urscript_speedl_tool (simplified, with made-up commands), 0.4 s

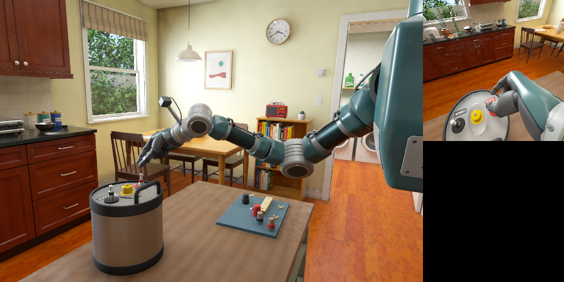R -204 216 780, -61 74 -27, -42 -2 91, 9, tips 15 30 125, 15 64 126, 7 44 69, -10 41 61, -21 39 56. Base. Camera 1310, 0 19 98, 100 -2 0

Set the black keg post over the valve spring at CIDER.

speedl(in_tool([0.040, 0.001, -0.045, 0.00, 0.00, 0.00]), a=5)
rq_move(230)
set_thumb([0.000, 0.000, 0.000])
set_index([0.000, 0.000, 0.000])
set_middle([-0.002, 0.000, 0.003])
set_ring([0.001, 0.003, 0.007])
set_little([-0.001, 0.000, 0.003])
set_base([0.000, 0.000, 0.000])
